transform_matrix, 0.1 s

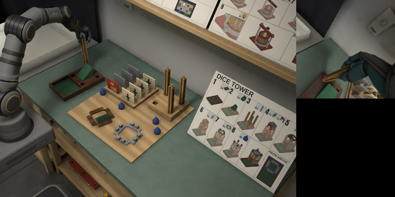R 568 220 188, -7 2 -100, 100 -3 -7, 13, tips 11 26 106, 19 52 104, 3 51 103. Base. Camera -192 -1021 1119, 51 53 -68, 72 -70 0
matrix: 0.030 0.997 -0.070 0.568 0.999 -0.029 0.021 0.220 0.019 -0.071 -0.997 0.188; gripper: 0.013; thumb: 0.011 0.026 0.106; index: 0.019 0.052 0.104; middle: 0.003 0.051 0.103
base: 0.000 0.000 0.000

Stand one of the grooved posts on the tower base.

matrix: 0.026 0.997 -0.068 0.569 1.000 -0.025 0.016 0.219 0.015 -0.069 -0.998 0.180; gripper: 0.000; thumb: 0.012 0.040 0.102; index: 0.018 0.045 0.101; middle: 0.003 0.045 0.100
